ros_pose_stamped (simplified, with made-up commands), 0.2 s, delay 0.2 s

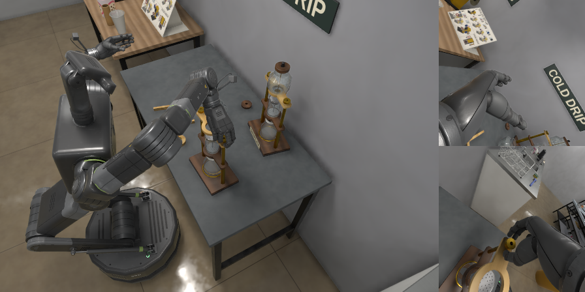R 503 -117 328, 0 -1 -100, 31 -95 1, 34, tips 15 22 124, 24 71 125, 6 71 126, -10 41 66, -21 39 59. L 199 492 368, 95 -30 12, -31 -95 7, 96, tips 15 12 123, 21 -106 124, 4 -106 125, -13 -107 122, -28 -104 102. Base. Camera 336 -750 1138, 14 59 -79, 97 -23 0
right_pose: {position: {x: 0.5035, y: -0.1172, z: 0.3285}, orientation: {x: 0.988, y: 0.157, z: -0.002, w: 0.003}}
right_gripper: {position: 0.0336}
right_thumb: {thumb_x: 0.0150, thumb_y: 0.0223, thumb_z: 0.1244}
right_index: {index_x: 0.0239, index_y: 0.0708, index_z: 0.1252}
right_middle: {middle_x: 0.0059, middle_y: 0.0711, middle_z: 0.1255}
right_ring: {ring_x: -0.0098, ring_y: 0.0406, ring_z: 0.0658}
right_little: {little_x: -0.0215, little_y: 0.0391, little_z: 0.0590}
left_pose: {position: {x: 0.1994, y: 0.4922, z: 0.3676}, orientation: {x: 0.660, y: -0.078, z: 0.733, w: 0.142}}
left_gripper: {position: 0.0960}
left_thumb: {thumb_x: 0.0150, thumb_y: 0.0120, thumb_z: 0.1231}
left_index: {index_x: 0.0211, index_y: -0.1057, index_z: 0.1242}
left_middle: {middle_x: 0.0039, middle_y: -0.1062, middle_z: 0.1253}
left_ring: {ring_x: -0.0126, ring_y: -0.1069, ring_z: 0.1215}
left_little: {little_x: -0.0282, little_y: -0.1044, little_z: 0.1022}
base: {forward: 0.0000, left: 0.0000, turn_left: 0.000}

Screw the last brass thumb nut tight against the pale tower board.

right_pose: {position: {x: 0.5030, y: -0.1182, z: 0.3293}, orientation: {x: 0.821, y: 0.570, z: -0.004, w: 0.000}}
right_gripper: {position: 0.0333}
right_thumb: {thumb_x: 0.0149, thumb_y: 0.0220, thumb_z: 0.1244}
right_index: {index_x: 0.0239, index_y: 0.0704, index_z: 0.1251}
right_middle: {middle_x: 0.0059, middle_y: 0.0712, middle_z: 0.1255}
right_little: {little_x: -0.0214, little_y: 0.0391, little_z: 0.0588}
left_pose: {position: {x: 0.1987, y: 0.4915, z: 0.3681}, orientation: {x: 0.660, y: -0.078, z: 0.734, w: 0.141}}
base: {forward: -0.0001, left: 0.0001, turn_left: 0.000}
